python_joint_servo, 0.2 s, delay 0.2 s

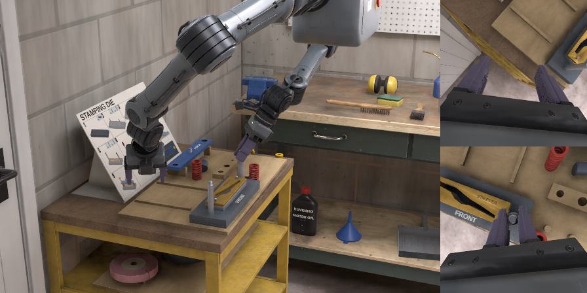R joints 22 41 -93 115 17 -56 -132, 290 -52 964, 46 28 -84, 53 -85 1, 19. L joints 49 75 -92 103 -24 5 -130, 411 329 1020, 30 -49 -82, -85 -52 0, 76. Torso joints 671. Base. Camera -415 1792 1710, 36 -87 -34, -92 -38 -1
right.servo_j([0.389, 0.721, -1.630, 2.012, 0.295, -0.986, -2.304])
right.gripper.move(0.019)
left.servo_j([0.863, 1.314, -1.602, 1.794, -0.416, 0.080, -2.275])
left.gripper.move(0.076)
torso.move(0.671)
base.move(0.000, 0.000, 0.000)

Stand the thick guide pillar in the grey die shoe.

right.servo_j([0.387, 0.715, -1.636, 1.989, 0.302, -0.967, -2.305])
right.gripper.move(0.000)
